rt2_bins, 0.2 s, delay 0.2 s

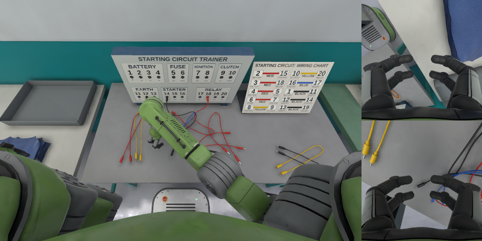R 386 89 907, -5 -7 -100, 73 -69 1, 33, tips 18 -24 130, 18 24 130, -18 24 130, -18 -24 130. L 255 634 974, 7 -4 -100, 44 90 -1, 33, tips 19 24 131, 18 -24 131, -18 -24 131, -18 24 131. Base. Head 0 60. Camera 98 3 1598, 50 0 -87, 0 -100 0

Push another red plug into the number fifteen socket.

0 115 169 123 127 128 109 190 128 128 128 128 128 128 128 128 128 128 128 128 128 128 128 128 128 128 189 128 128 128 128 128 128 128 128 128 128 128 128 128 128 128 128 128
